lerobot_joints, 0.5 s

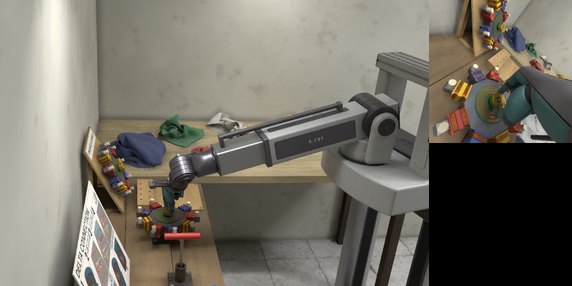R joints 10 75 123 -38 -77 98, 621 -216 95, 0 -1 -100, -15 -99 1, 6, tips 10 28 121, 17 67 123, 7 33 70, -8 28 64, -17 31 56. Torso joints 715. Base. Camera 1131 1182 986, -39 -83 -40, -91 40 7
{"j1.pos": 10.2, "j2.pos": 75.2, "j3.pos": 122.7, "j4.pos": -38.4, "j5.pos": -77.3, "j6.pos": 97.8, "grip.pos": 7, "thumb_x.pos": 9.6, "thumb_y.pos": 28.3, "thumb_z.pos": 121.0, "index_x.pos": 16.8, "index_y.pos": 66.9, "index_z.pos": 122.9, "middle_x.pos": 6.8, "middle_y.pos": 32.6, "middle_z.pos": 70.1, "ring_x.pos": -7.8, "ring_y.pos": 28.5, "ring_z.pos": 64.3, "little_x.pos": -17.1, "little_y.pos": 31.0, "little_z.pos": 56.5, "t1.pos": 715.0, "forward.pos": 0.0, "left.pos": 0.0, "turn_left.pos": 0.0}

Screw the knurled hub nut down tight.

{"j1.pos": 10.1, "j2.pos": 75.2, "j3.pos": 124.2, "j4.pos": -38.3, "j5.pos": -77.5, "j6.pos": 97.8, "grip.pos": 10, "thumb_x.pos": 8.9, "thumb_y.pos": 25.9, "thumb_z.pos": 121.1, "index_x.pos": 16.8, "index_y.pos": 69.7, "index_z.pos": 122.1, "middle_x.pos": 6.7, "middle_y.pos": 32.0, "middle_z.pos": 70.6, "ring_x.pos": -7.7, "ring_y.pos": 28.4, "ring_z.pos": 63.5, "little_x.pos": -16.7, "little_y.pos": 31.1, "little_z.pos": 57.0, "t1.pos": 715.0, "forward.pos": 0.0, "left.pos": 0.0, "turn_left.pos": 0.0}
